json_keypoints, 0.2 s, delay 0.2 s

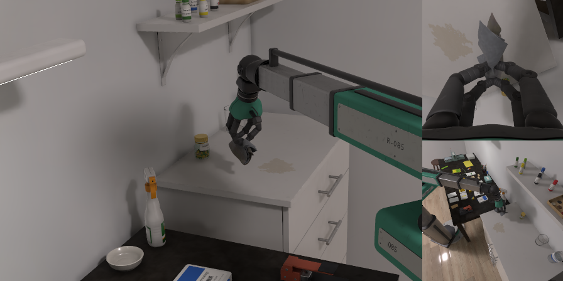R 105 -876 982, 2 -35 -94, 100 6 0, 1, tips 18 -7 144, 18 10 144, -18 6 147, -18 -3 146. Camera 689 658 1579, -28 -89 -34, -95 32 -6
{"arm": {"points": [102.8, -834.1, 1094.2, 94.7, -876.5, 981.7, 115.4, -875.3, 981.7], "thumb": [18.5, -7.0, 144.1], "index": [18.4, 9.7, 144.3], "middle": [-18.4, 5.5, 147.3], "ring": [-18.4, -3.3, 146.3]}}

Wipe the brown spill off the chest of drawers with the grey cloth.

{"arm": {"points": [102.8, -834.0, 1094.1, 95.2, -876.4, 981.7, 115.1, -875.3, 981.6], "thumb": [18.3, 18.7, 127.7], "index": [18.4, -27.7, 118.7], "middle": [-18.4, -38.8, 112.1], "ring": [-18.4, 38.8, 112.2]}}
